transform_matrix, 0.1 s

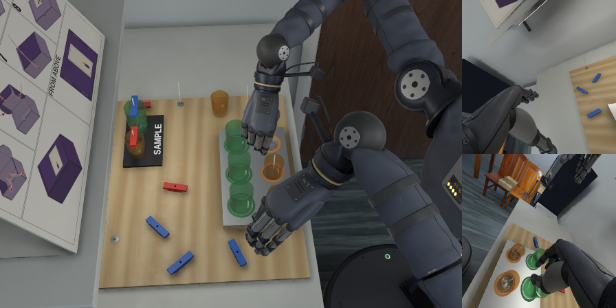R 376 -351 163, 5 4 -100, 63 77 6, 6, tips 15 32 124, 15 62 126, 6 44 74, -10 40 66, -21 39 59. L 503 -83 345, 0 0 -100, -100 0 0, 96, tips 15 12 123, 21 -106 124, 4 -106 125, -13 -107 122, -28 -104 102. Camera 771 259 1140, -26 -52 -81, -89 45 0
right matrix: -0.772 0.633 0.050 0.376 0.635 0.772 0.039 -0.351 -0.014 0.062 -0.998 0.163; gripper: 0.006; thumb: 0.015 0.032 0.124; index: 0.015 0.062 0.126; middle: 0.006 0.044 0.074; ring: -0.010 0.040 0.066; little: -0.021 0.039 0.059
left matrix: 0.001 -1.000 0.001 0.503 -1.000 -0.001 0.000 -0.083 0.000 -0.001 -1.000 0.345; gripper: 0.096; thumb: 0.015 0.012 0.123; index: 0.021 -0.106 0.124; middle: 0.004 -0.106 0.125; ring: -0.013 -0.107 0.122; little: -0.028 -0.104 0.102

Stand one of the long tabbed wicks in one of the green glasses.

right matrix: -0.696 0.717 0.045 0.424 0.718 0.695 0.028 -0.353 -0.011 0.051 -0.999 0.182; gripper: 0.007; thumb: 0.015 0.031 0.124; index: 0.015 0.063 0.126; middle: 0.006 0.044 0.073
left matrix: 0.001 -1.000 0.000 0.504 -1.000 -0.001 0.000 -0.083 0.000 0.000 -1.000 0.344
